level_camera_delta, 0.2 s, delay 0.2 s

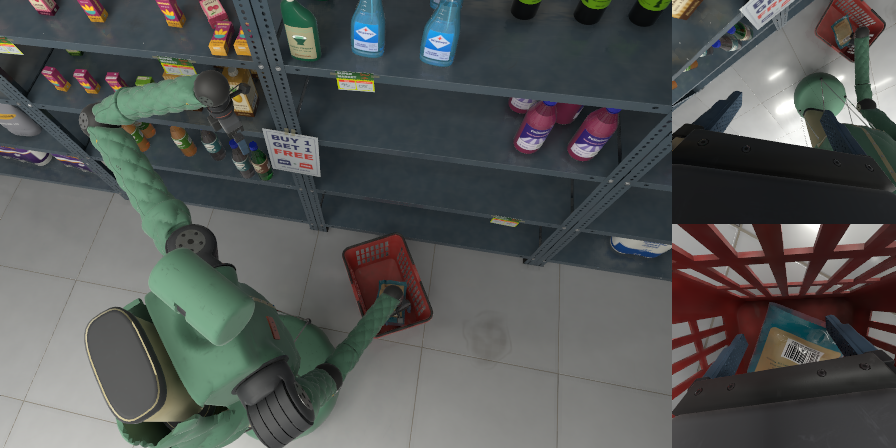R 117 2100 431, 12 96 -23, -89 0 -46, 110. L -381 1082 756, 0 100 0, 55 0 -83, 110. Camera 2177, -7 92 39, 100 8 0

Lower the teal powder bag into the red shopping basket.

R499552500501500500501 L500500500
